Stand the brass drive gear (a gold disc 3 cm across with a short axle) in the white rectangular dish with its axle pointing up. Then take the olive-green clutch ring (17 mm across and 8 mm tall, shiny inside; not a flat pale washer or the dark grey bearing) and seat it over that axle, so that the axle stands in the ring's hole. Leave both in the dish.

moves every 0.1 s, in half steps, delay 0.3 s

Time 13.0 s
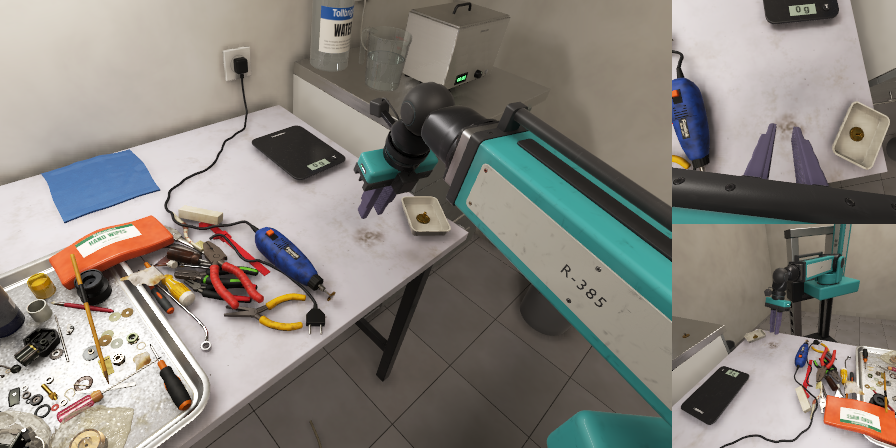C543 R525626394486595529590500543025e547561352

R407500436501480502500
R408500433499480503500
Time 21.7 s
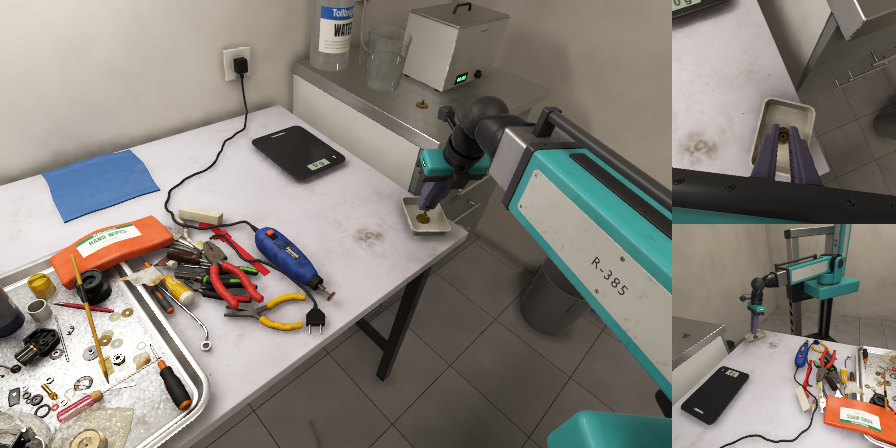C543 R563638417493595532598500519015e572570370

R500506500
R500506500
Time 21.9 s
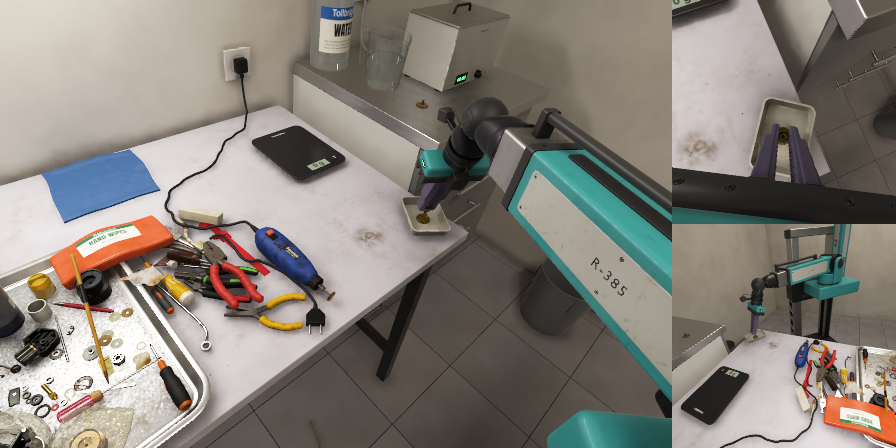C543 R563639417493595532598500519015e572571370

R500504500
R500504500
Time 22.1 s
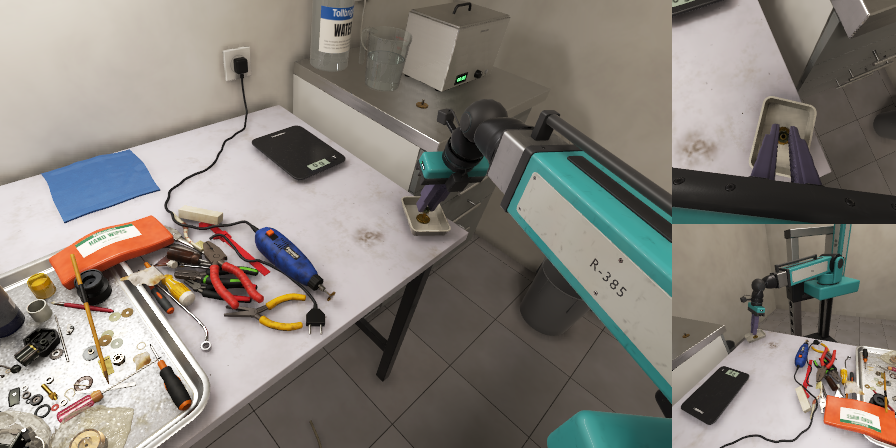C543 R563639417493595532598500519015e572572370

R500506500
hold
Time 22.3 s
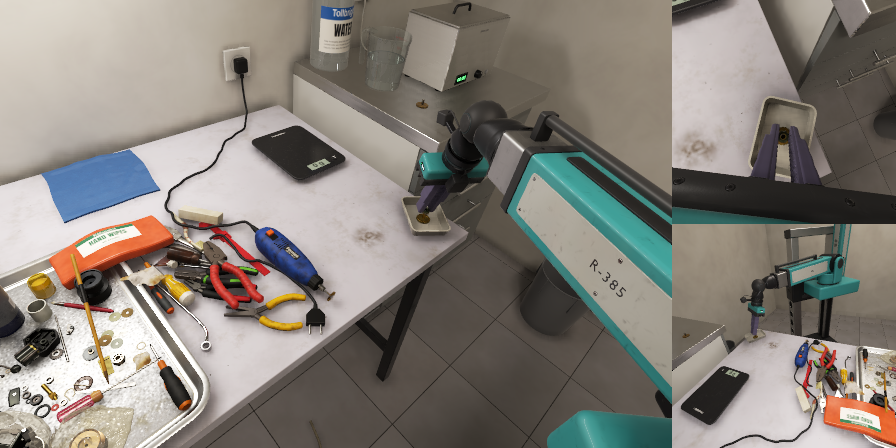C543 R563640417493595532598500519015e572572370

hold
hold
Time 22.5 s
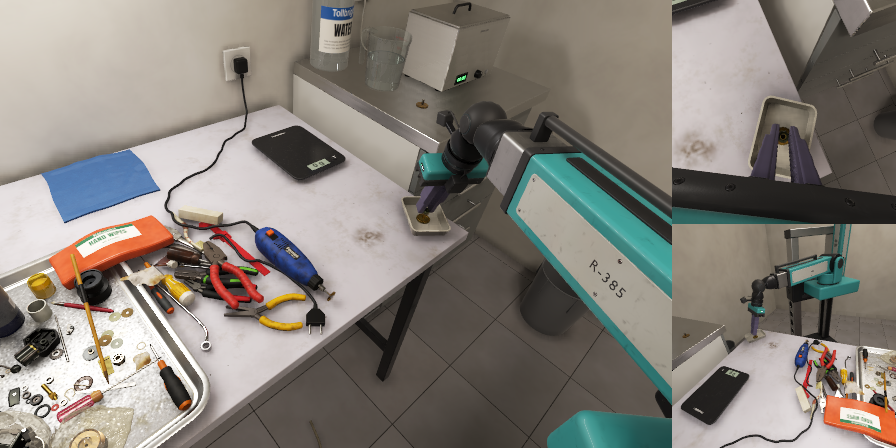C543 R563640417493595532598500519015e572572370

R500506500
R500512500
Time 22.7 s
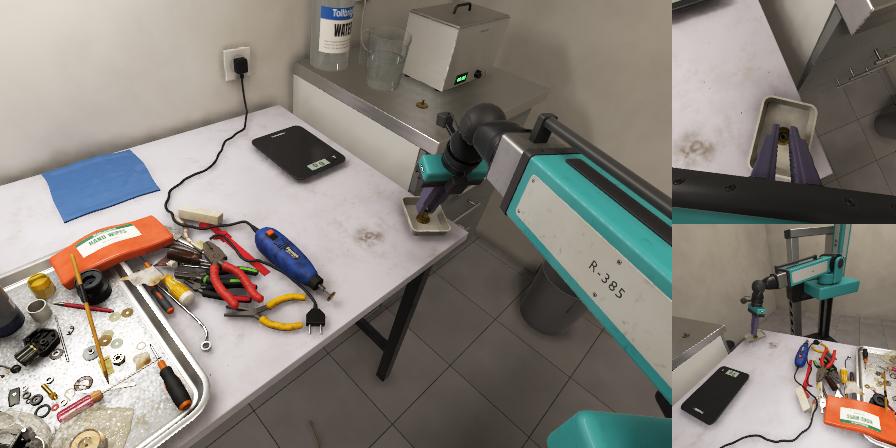C543 R563641417493595532598500519015e572573370

R500514500
R498512501
R498510501
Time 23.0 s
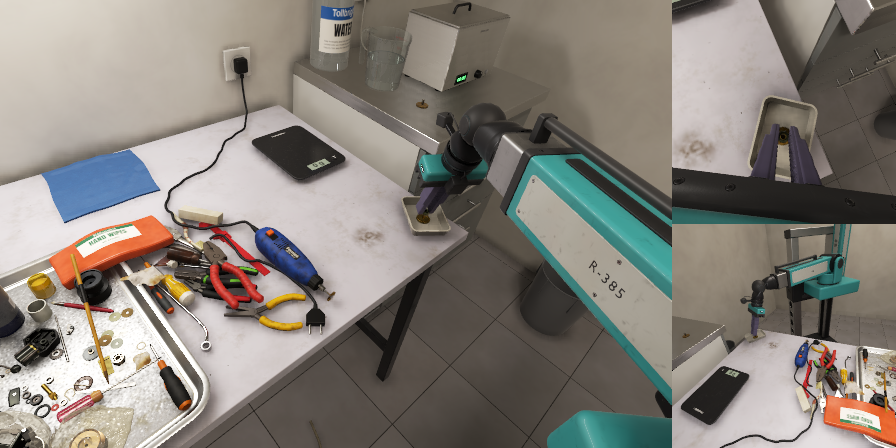C543 R563641417493595532598500519015e572573370

R500508500
R499506498
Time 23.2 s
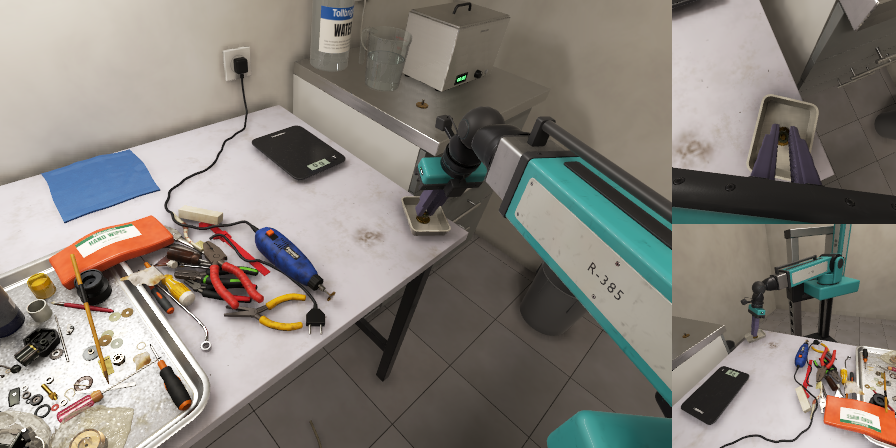C543 R563643417493595532598500519015e572575370

R499504498
hold
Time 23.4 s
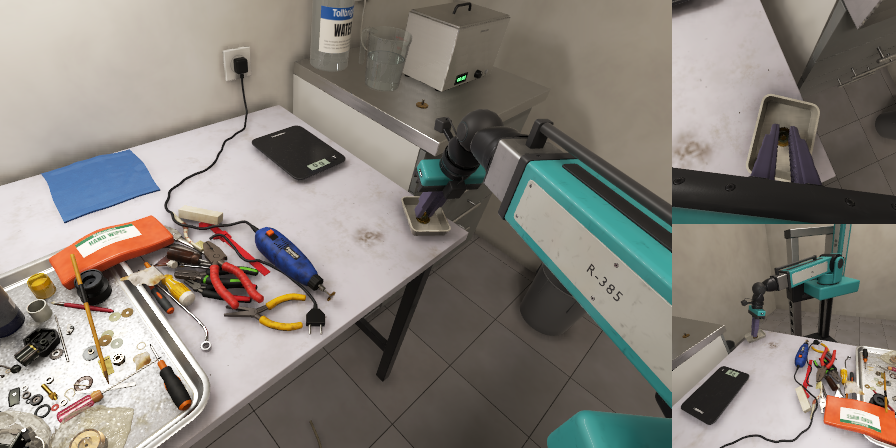C543 R563644417493595532598500519015e572575370

R500502500
hold
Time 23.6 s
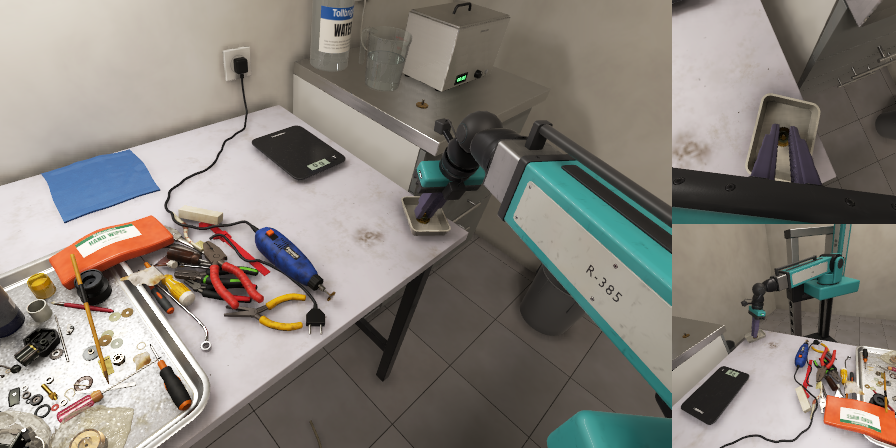C543 R563645417493595532598500519015e572576370

hold
R500502500500500500510
R500502500500500500508
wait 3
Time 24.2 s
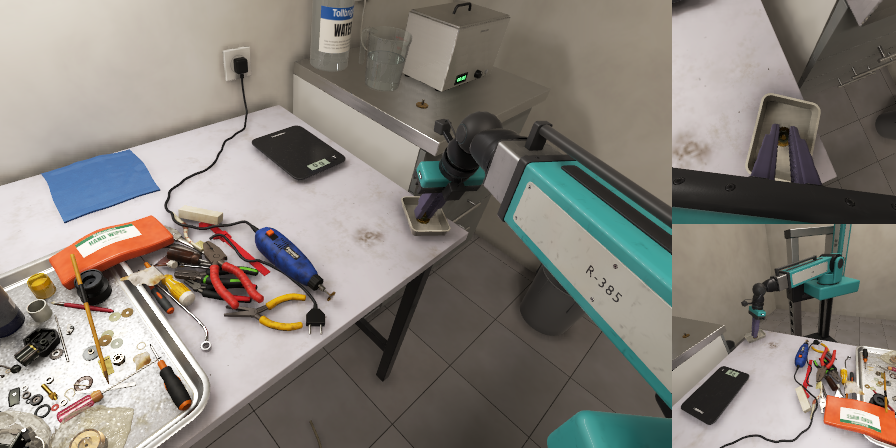C543 R563645417493595532598500519015e572576370

hold
hold
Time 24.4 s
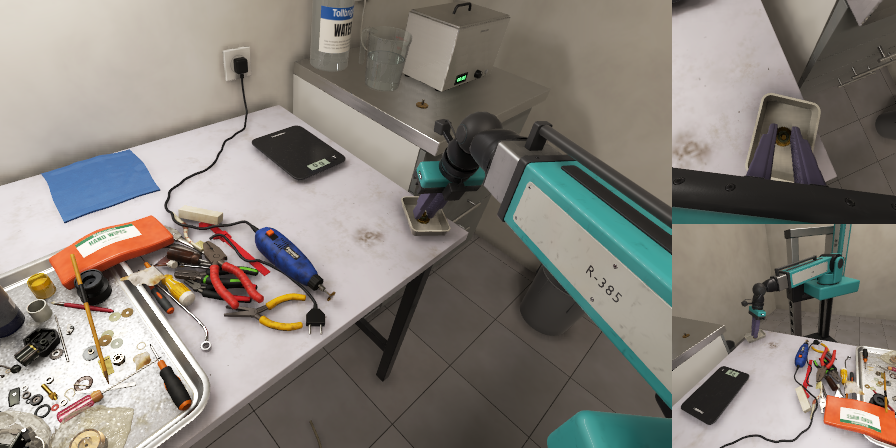C543 R563645417493595532598500519023e572576370

hold
R500482500
R500460500
R501438495
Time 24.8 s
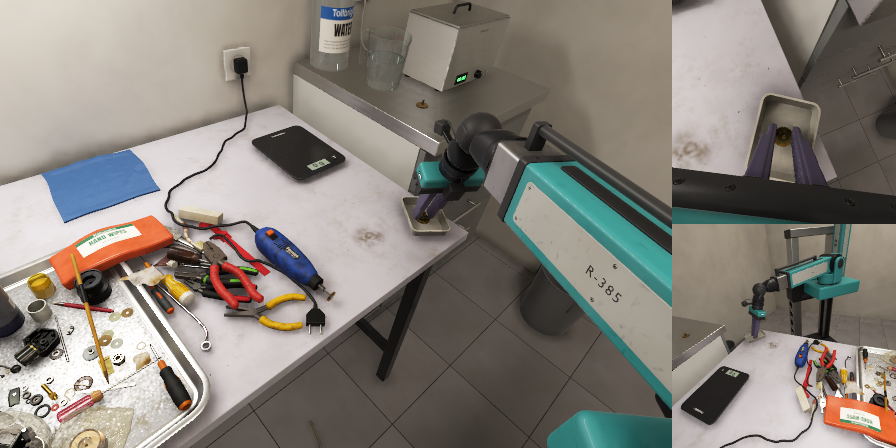C543 R563645417493595532598500519023e572576370

R502424487
R504426479
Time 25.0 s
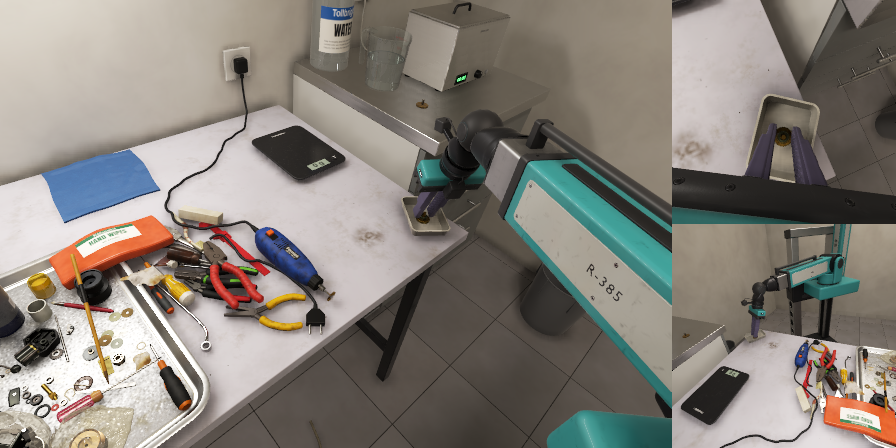C543 R563642417493595532598500519023e572575370

R504438475
R505456476
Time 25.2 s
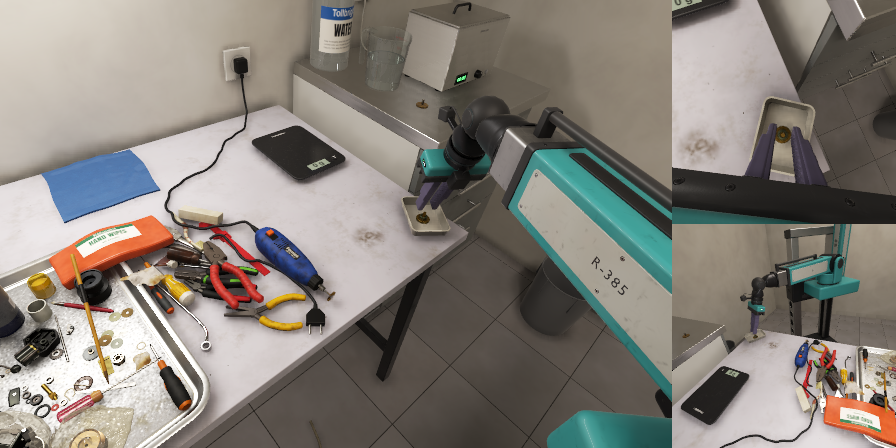C543 R563635416493595532598500519023e572570370

R503470482
R502484492
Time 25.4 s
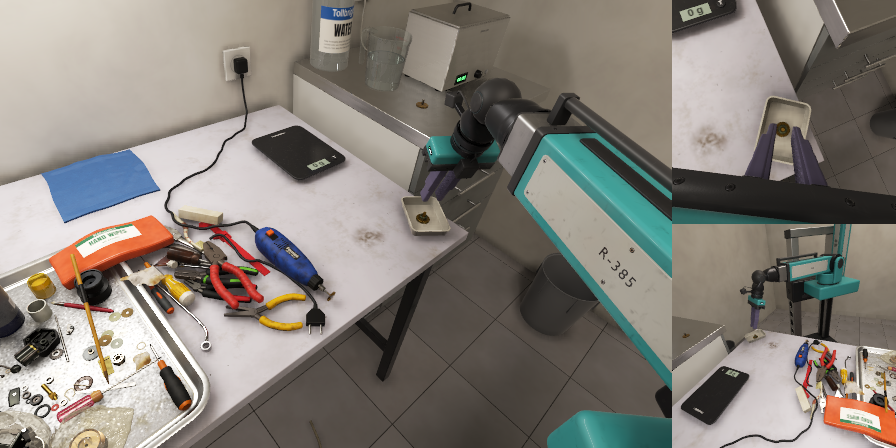C543 R563628414493595532598500519023e573564368

hold
hold
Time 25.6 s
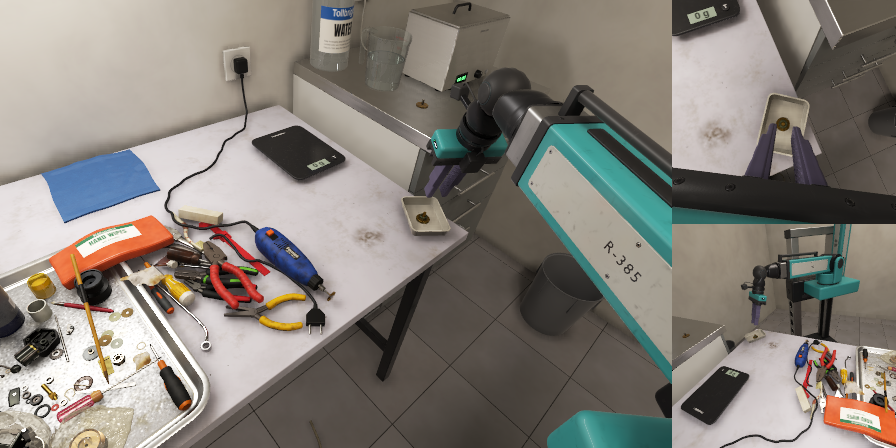C543 R564624411493595532598500519023e573559365

hold
hold
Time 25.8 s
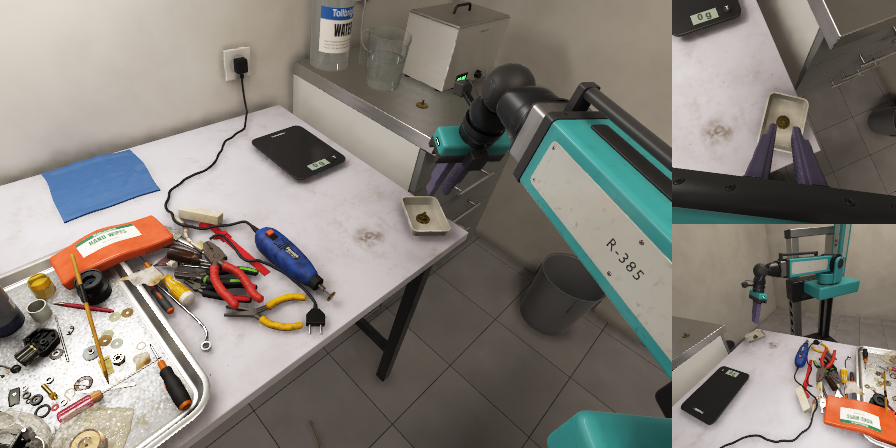C543 R564622411493595532598500519023e573558364

hold
hold
